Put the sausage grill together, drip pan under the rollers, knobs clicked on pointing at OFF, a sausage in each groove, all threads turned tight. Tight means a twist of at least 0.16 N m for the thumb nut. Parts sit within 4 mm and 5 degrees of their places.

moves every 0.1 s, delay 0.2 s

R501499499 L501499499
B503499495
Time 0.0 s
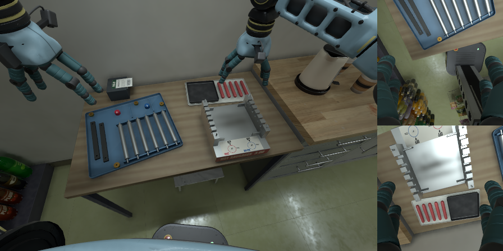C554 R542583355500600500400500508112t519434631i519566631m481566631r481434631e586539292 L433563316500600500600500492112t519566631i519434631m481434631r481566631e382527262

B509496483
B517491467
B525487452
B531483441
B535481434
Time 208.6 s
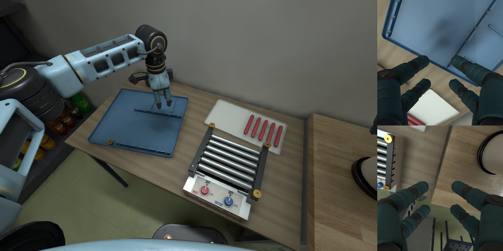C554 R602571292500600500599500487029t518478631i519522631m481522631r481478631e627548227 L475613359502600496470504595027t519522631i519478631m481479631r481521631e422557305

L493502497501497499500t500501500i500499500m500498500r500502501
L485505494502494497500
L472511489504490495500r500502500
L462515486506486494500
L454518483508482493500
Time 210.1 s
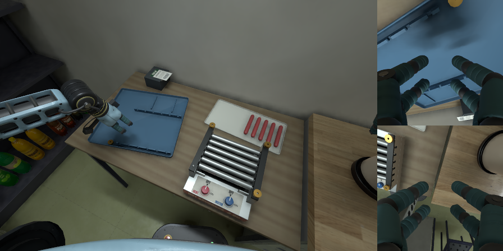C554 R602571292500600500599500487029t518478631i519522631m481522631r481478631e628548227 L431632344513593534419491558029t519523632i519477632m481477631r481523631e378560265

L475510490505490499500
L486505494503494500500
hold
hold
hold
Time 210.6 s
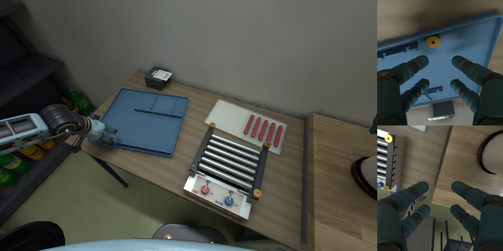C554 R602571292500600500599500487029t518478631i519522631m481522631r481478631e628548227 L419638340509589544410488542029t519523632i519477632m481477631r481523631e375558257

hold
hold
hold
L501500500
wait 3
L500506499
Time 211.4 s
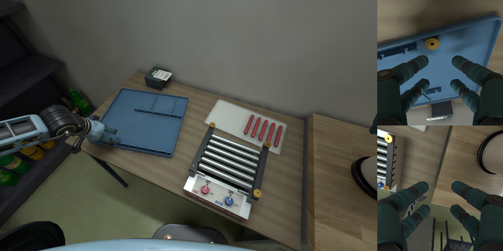C554 R602571292500600500599500487029t518478631i519522631m481522631r481478631e628548227 L419638340508589544410488541029t519523632i519477632m481477631r481523631e375558257

L500512499
L500515499
L499514500
L496510501
L493506502
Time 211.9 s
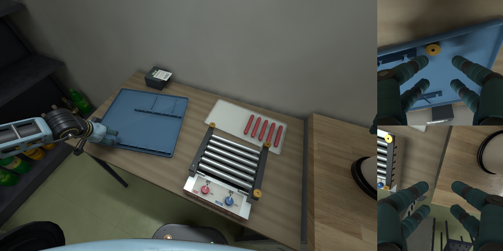C554 R602571292500600500599500487029t518478631i519522631m481522631r481478631e628548227 L419642340508589544410488542029t519523632i519477632m481477631r481523631e376560258

L489502504
L488500505
L489496504
L494492502
L498490501498500500500
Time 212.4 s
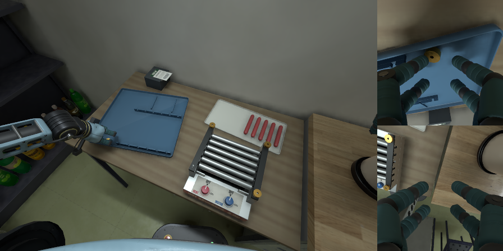C554 R602571292500600500599500487029t518478631i519522631m481522631r481478631e628548227 L415644342508589544410488542029t519523632i519477631m481477631r481523631e376560258

L501491500494500501500
L502495500489500502500
L503498500485499503500
L504500501481499503500
L504501501479499504500e513506531
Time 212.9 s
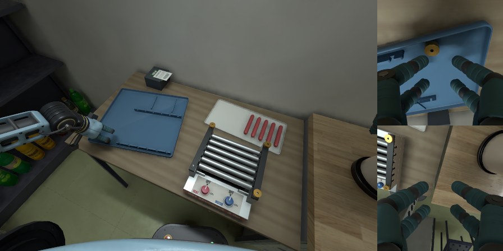C554 R602571292500600500599500487029t518478631i519522631m481522631r481478631e628548227 L415641342506594534410491542029t519523632i519477631m481477631r481523631e377560261

L504501501479499504500
L504501500481499504500
L503501499484499503500
L503500499489499502500
L501499500494500501500
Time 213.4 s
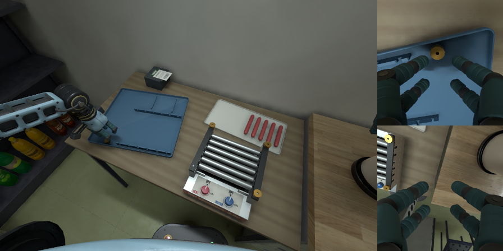C554 R602571292500600500599500487029t518478631i519522631m481522631r481478631e628548227 L416642341501600505409499542029t519523632i519477631m481477631r481523631e382563274

hold
hold
L500500499
hold
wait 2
L500504500
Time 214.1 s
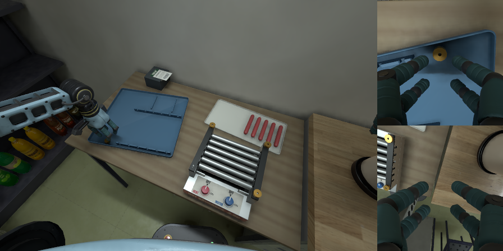C554 R602571292500600500599500487029t518478631i519522631m481522631r481478631e628548227 L417642342500600500409500542029t519523632i519477631m481477631r481523631e384563276

L500508500
L501512500
L501514500
L500513499
L499511499
L500507499
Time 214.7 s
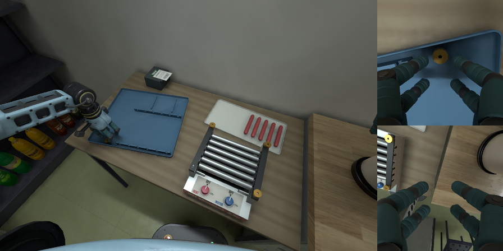C554 R602571292500600500599500487029t518478631i519522631m481522631r481478631e628548227 L417646342500600500409500542029t519523632i519477631m481477631r481523631e385565277

hold
hold
Lt500494500i500506500m500507500r500494500
Lm500511500r500489500
Lt500494500i500506500m500506500r500493500
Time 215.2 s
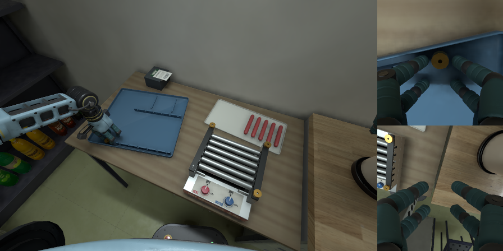C554 R602571292500600500599500487029t518478631i519522631m481522631r481478631e628548227 L417649342500600500409500542029t519522632i519478631m481477631r481523631e385566278

Lt500494500i500506500m500506500r500495500
Lt500493498i500509497m500509497r500492497
Lt500482492i500527487m500525487r500476488
Lt500474485i500539475m500535476r500466477
Lt500479488i500534479m500524484r500477484
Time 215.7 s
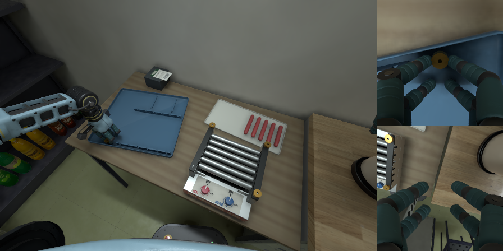C554 R602571292500600500599500487029t518478631i519522631m481522631r481478631e628548227 L417649342500600500409500542016t519515632i519483632m481490630r481511630e385566278

Lt500482491i500531482m500519488r500481488
Lt500483492i500531483
Lt500480491i500534480m500522486r500479487
Lt500479489i500535478m500523484r500477485
R499500499500499500500t500499500i500501500m500501501r500499501 L499498499
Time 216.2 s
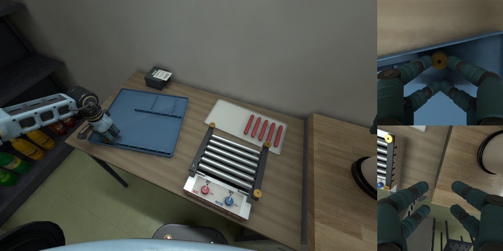C554 R602571292500600500599500487029t518478631i519522631m481522631r481478631e628548227 L417649342500600500409500542014t519514630i519484631m481495627r481505627e385566278

R498501500500494500500 L499491499t500479490
R496503501500486500500m500501500r500499500 L502482499
R494507502500474500500 L511475495
R491510504500464500500 L521472490
R489513505500456500500 L536471483500501500500
R487514506500451500500 L548472479500502500500
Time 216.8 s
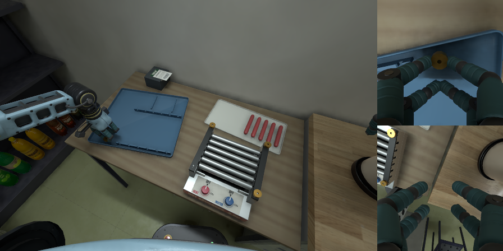C554 R600572293500600500600500508030t518477631i519523631m481523631r481477631e628548228 L419643341500600500409500542014t519514630i519484631m481495627r481505627e384564276

R487514507500449500500 L556472476
R487514507500448500500 L558472474499503500500
R487514507500448501500 L559473474e513497519
R487514506500448501500 L560474473499503499500e517496523
R487514506500449501500 L560476473
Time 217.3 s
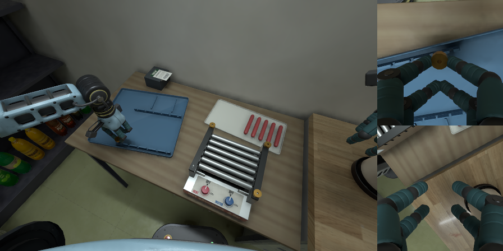C554 R595579296500600500567500574030t518477631i519523631m481524631r481477631e628550232 L440630332500600501411499545014t519514630i519484631m481495627r481505627e386562280

R487514506501449500500 L560477473500502500500
R487514507501448500500 L561479472500502500500
R486515507500448500500 L562480472500503500500
R486514507500448500500 L562482472499503499500
R487514506500448500500 L561484472
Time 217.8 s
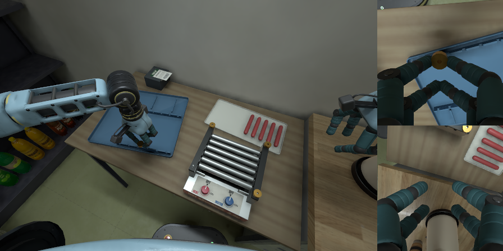C554 R589585299500600500495500600030t518477631i519523631m481524631r481477631e627552237 L467620320499600501412499548014t519514630i519484631m481495627r481505627e398562293

R487514506500448500500e499504513 L561484472499502499500
R486514506500449500500 L560486472500502499500
R486514507500449501500 L556494475500502499500
R486514507500448501500 L548505478500502499500
R486514507500448501500 L532513485
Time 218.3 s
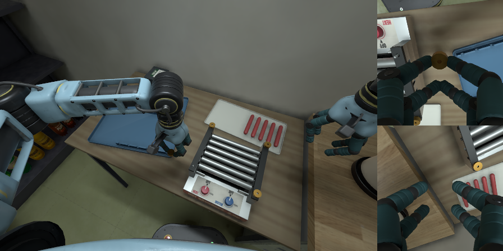C554 R583592302500600499425501567030t518477631i519523631m481524631r481477631e626554243 L494614308499600500414499551014t519514630i519484631m481495627r481505627e420563305

R485513507501448500500 L517516491
R485514506501448500500 L506512496
R485514506501448500500
R486514506500448500500 Lt500480490i500536477
R487514507500449500500e495506514
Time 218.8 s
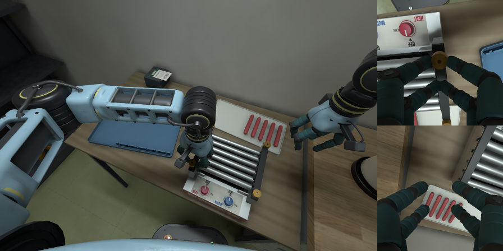C554 R577598306500600499400500493030t518477631i519523631m481524631r481477631e625558249 L505619303500600500415500552014t519514630i519484631m481495627r481505627e429566306

R486514507501449500500e495505513
R486513507501449500500
R486514506501448500500 Lt500478490i500536476m500525483r500476484
R486514506500448500500 Lt500478489i500537475m500525482r500475483
R486514506500448500500
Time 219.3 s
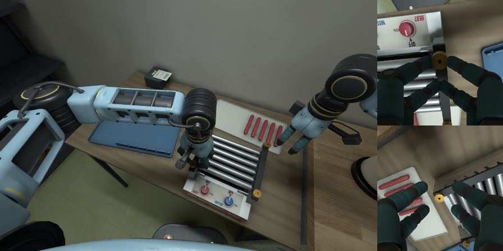C554 R572605309500600500434500425030t518477631i519523631m481524631r481477631e622561254 L505619303500600500415500552014t519515630i519484631m481495627r481505627e429566306

R486513507500448500500 Li500536476
R486514507501448500500
R486514507501449500500
R487514505501454500500
R489514504500461500500
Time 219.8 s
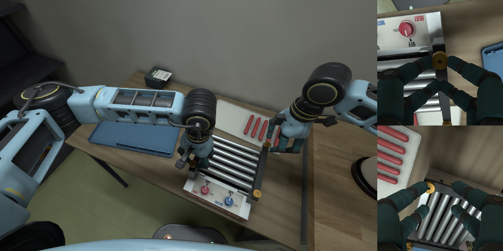C554 R566612313500600500508500400030t518477631i519523631m481524631r481477631e619565260 L505619303500600500415500552014t519515630i519485631m481495627r481505627e429566306

R493515503500472500500
R495517502500482500500 L499500499
R497517500501491500500e499502501
R498515499501496500500
R499509499
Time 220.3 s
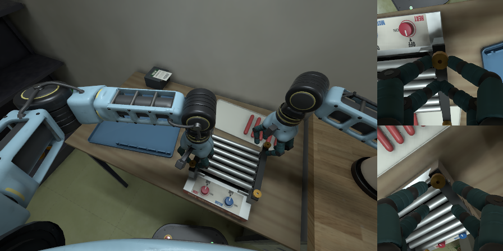C554 R562619315500600499553499415030t518477631i519523631m481524631r481477631e617568262 L505619303500600500415500552014t519515630i519485631m481495627r481505627e429566306

hold
R500501499500500500500
R499500499
hold
hold
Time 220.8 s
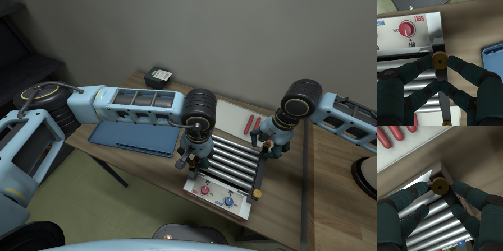C554 R562622315500600500555500417030t518477631i519523631m481524631r481477631e618568262 L505619303500600500415500552014t519515630i519485631m481495627r481505627e429566306

L500501500
L500503500499500499500
L500505500
L500505499499500499500
L499505499
L499505499
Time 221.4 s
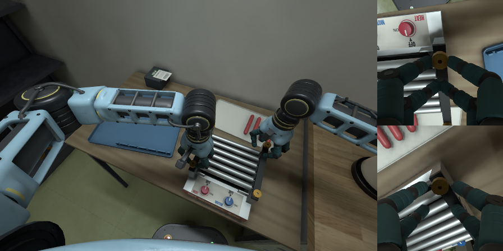C554 R562622315500600500555500417030t518477631i519523631m481524631r481477631e618568262 L506620304501600499414501552014t519515630i519485631m481495627r481505627e429567306

L499506499
L499506499
hold
hold
L499499500i501537475
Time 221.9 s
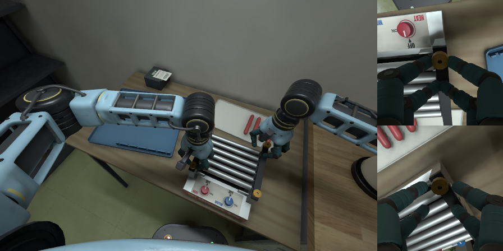C554 R562622315500600500555500416030t518477631i519523631m481524631r481477631e617568262 L506623304501600499415502552014t519515630i519485631m481495627r481505627e429568306

hold
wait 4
R498499501500511500500t500503500i500497500m500498500r500502500 L500500498500514500500t499480491i501534478m500522485r500478486
R498499503500520500500t500506498i500492498m500493498r500507498 L502500496500530500500t499483493i501530482m500518489r500482489
R498499503500519500500t500506500i500495500m500496500r500504500 L504500494500548500500t500486495i501527485m500515491r500485492
R498500502500513500500t500505500i500496500m500496500r500504500 L505500492500560500500t500488496i501525487m500513493r500488494
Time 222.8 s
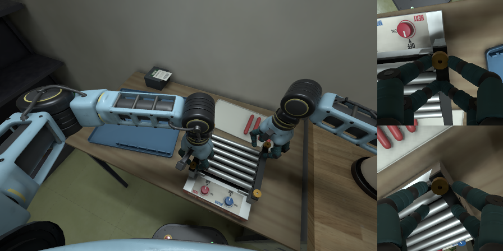C554 R562622315500600500549500413028t518478631i519522631m481523631r481477631e617568263 L506623303501600499419502559014t518515630i519484631m481495627r481505627e429567306

R498500502500518500500t500504501i500497501m500497501r500502501 L503500489500567500500t500489496i501523488m500511494r500489494
R497500504500530500500t501500500i500501500m500497501r500503501 L501500488500569500500t500490496i501522489m500510495r500490495
R498500507500548500500t500499500m500496501r500504501 L499500488500570500500t500490497i501521490m500509496r500491496
R499500509500561499500t500503499i500497499m500498499r500502499 L497500488500570500500i501520491m500508496r500492496
R501499510500568499500t500508498i500490497m500493497r500507497 L494500489500570500500t500491497i501519491
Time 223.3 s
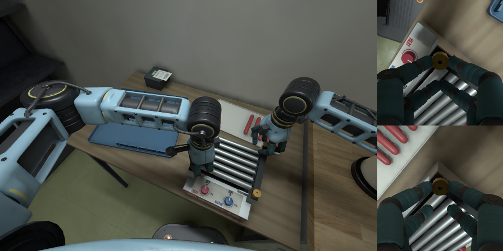C554 R561622317500600500516500401019t519483631i519518631m481517631r481483631e616570264 L508623299499600498497502600015t518515631i519484631m481495628r481506628e432565307

R503499510500570500500t500512496i500484495m500488495r500512495 L492500490499570500500i501519491m500508496r500493496
R506499508501571500500t500512495i500482493m500487494r500513494 L490500492499570500500i501519491m500507496
R507499507501571500500t500512495i500482493r500509496e500502499 L488500493500570500500i501518491
R509499505500572499500m500494498e501500499 L487500496500570499500t500491497i501518492r500493497
R509499503500572500500m500495498 L487500498500570500500i501518492
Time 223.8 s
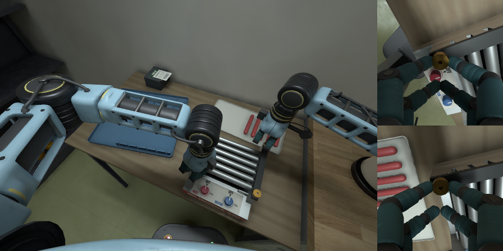C554 R563622321500600500424500435016t519485631i519517631m481506627r481494627e615572265 L506623295498600499586502552015t518516631i519484630m481495628r481506628e431562307

R510499500500572500500 L487500501500570500500
R510499498500571500500 L487500503500570500500
R509499495500571500500 L488500505500570500500
R508499493500571500500 L489500507500570500500e490490498
R506499492500572500500 L491500509500569501500e491488499
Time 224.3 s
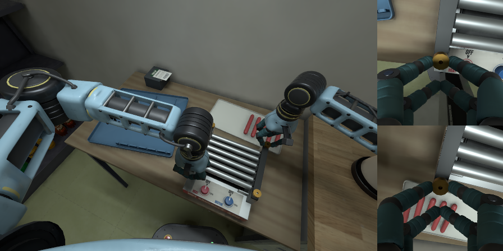C554 R568622322500600500407500538016t519485631i519517631m481506627r481494627e616572262 L501622295499600501587502451015t518516631i519485630m481494628r481506628e426558307

R505499490500572500500 L494500510500569500500
R502499489500572500500 L496500511500569500500i501517493m500507497
R500499489500571500500 L498500511500569500500
R498499489500571500500 L501500511500569500500
R496499489500571500500e501501496 L503500510500569500500
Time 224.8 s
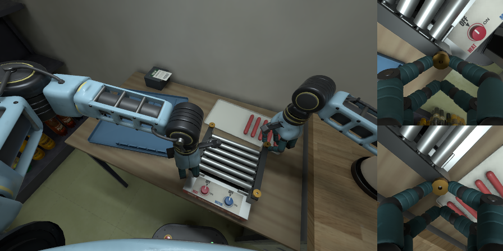C554 R571622318500600500490500600016t519484631i519516631m481506627r481494627e618573258 L498623299501600501500501400015t518516631i519485630m481494628r481506628e423554306

R493499490500572500500e500501498 L505500509500570500500
R491499492500572500500 L507500508501568500500t500493498i500513495m500505498r500495498
R490499494500572500500 L507500505501560500500t500498499i500505498m500502499r500498499
R489499495500570500500t500509497i500488496m500496499r500504499 L506500503500549500500t500501500i500499500m500499500r500501500
R489499498500562500500t500503499i500496499m500499500r500501500 L503500502500531500500t500504500i500497500m500497500r500503500
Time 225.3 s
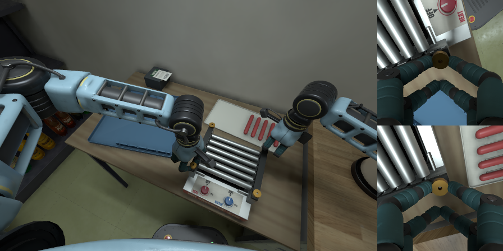C554 R569622314500600500583500555016t518484631i519516631m481506627r481494627e618575256 L501623304501600500414501449016t519516631i519484631m481494628r481507628e425553307

R491499499500550500500t500499500i500501500m500501500r500499500 L501500500500513500500t500506500i500496500m500495500r500505500
R494499500500532500500t500497500i500503500m500503500r500497500 L498499498500490500500t500506500i500494500m500489502r500510502
R497499499500513500500t500495500i500505500m500505500r500495500 L495498496500471501500t500502500m500488502r500511502
R501499499500491500500t500495500i500505500m500510502r500491502 L493498494500452501500i500499500r500509502
R504499498500472500500t500497500i500503500m500511503r500490503 L491499493500439501500m500494501r500506501
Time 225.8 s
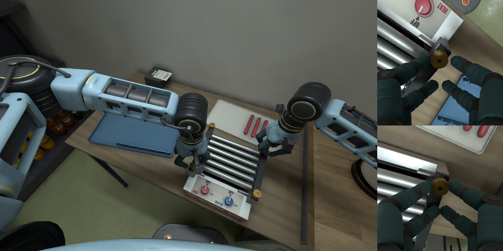C554 R565622313500600500598500481021t518482631i519519631m481508628r481491628e617578257 L502623304501600500404501474028t519522631i519478631m481486629r481514629e426553307

R507499499500454500500i500501500m500509503r500491503 L492500491500432501500e494500499
R508500501500441500500m500506502r500494502e505490498 L493500490500429500500m500498501r500502501
R509500503500434500500m500504501r500496501 L495499489500428500500
R509499505500432500500 L497499488500428500500
R507499507500431500500 L500500488500429500500
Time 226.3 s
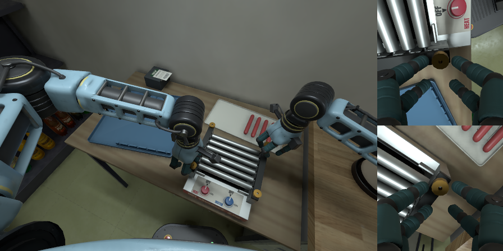C554 R568622313500600500593500536029t518478631i519523631m481520631r481480631e618574256 L499622301500600500465500406028t519522631i519478631m481479631r481521631e424553306

R506499508500431500500r500499500 L502500488500429500500
R503499509500431500500 L505500489500429500500
R501499510501431500500 L506500490500428500500
R498499510501431500500 L508499492500428500500
R497500510500431500500 L509499495500428500500
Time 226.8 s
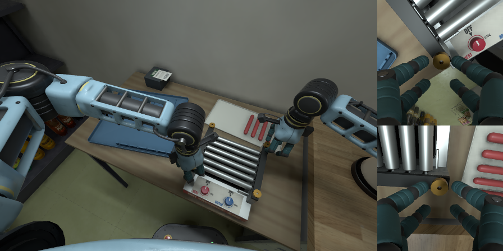C554 R571622317500600500515500599029t518478631i519523631m481522631r481478631e618573258 L500623296500600500566500425028t519522631i519478631m481478631r481522631e425556307

R494499509500431500500 L510500497500429500500
R493500508500431500500e495497512 L511500500500429500500
R490499506500431500500 L510500501500429500500
R490499504500431500500 L509499503500428500500
R488499502500431500500 L508499506500428500500
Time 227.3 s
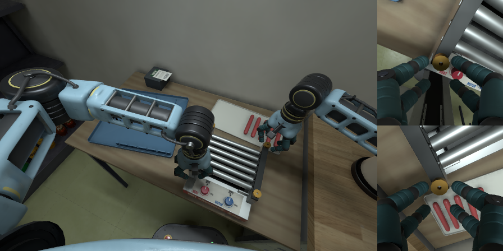C554 R569622321500600499422500562029t518478631i519523631m481522631r481478631e616572262 L504622295500600500597500524028t519522631i519478631m481478631r481522631e430560307

R488499500501431500500 L507500508500429500500e507505500
R488499497501431500500 L504500510500429500500e503503500
R489499495500431500500 L502500510500429500500e502505499
R490499493500431500500 L499500510500428500500
R491500492500431500500 L497500510500428500500
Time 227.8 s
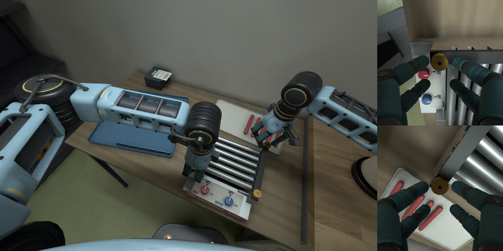C554 R564622322500600500407500463029t518478631i519523631m481522631r481478631e615571265 L508622298500600499524501597028t519522631i519478631m481478631r481522631e432563307

R493499490500431500500 L495499510500429500500
R495499489500433500500t500505500i500495500m500495500r500505500 L493499508500431500500t500495500i500504500m500505500r500495500
R498499490500441500500 L492499506500438500500
R499499491500452500500t500505500i500495500m500495500r500505500 L493500504500450501500t500495500i500504500m500505500r500495500
R499500494500470500500t500505500i500495500m500495500r500505500 L495500502500468501500t500495500i500505500m500505500r500495500
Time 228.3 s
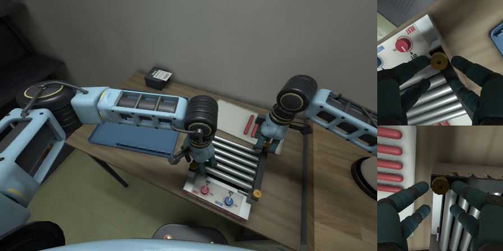C554 R562622318500600500485500401024t518480631i519520631m481520631r481480631e616570264 L506622303501600500426501567024t519519631i519480631m481480631r481520631e429566306

Rt500502499i500497499m500497499r500503499 Lt500499499i500502499m500502499r500498499
R500500499500496500500t500505498i500491497m500492497r500507497 Lt500496498i500508497m500507497r500493497
Rt500509496i500485494m500487494r500512495 L499500499t500492497i500514495m500512495r500488495
Rt500510496i500484493m500487494r500513494 Lt500491496i500515494m500513494r500487494
R499499500500502500500t500510496i500483493m500490496r500510496 L499499499501503500500t500490497i500516494m500510496r500490496
